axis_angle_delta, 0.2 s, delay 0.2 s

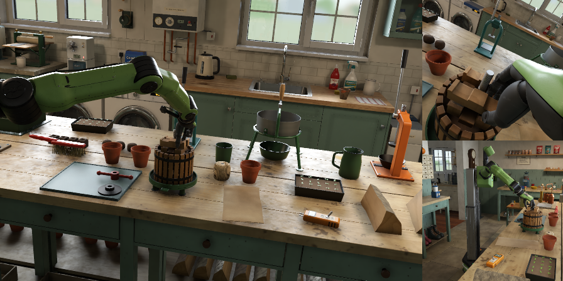R 526 -593 209, 14 16 -98, 96 -26 9, 23, tips 15 26 125, 24 63 126, 7 63 126, -10 41 59. Base. Camera -1048 -606 766, 94 -7 -33, -5 -100 7

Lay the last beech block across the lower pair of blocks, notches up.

position: 0.0 0.1 -0.4; rotation: -0.79 -0.61 0.09 1.0; gripper: 0.7; thumb: 0.1 0.7 -0.1; index: -0.1 -0.4 -0.1; middle: 0.0 -0.3 -0.1; ring: 0.0 0.1 0.0
base: 0.0 0.0 0.0
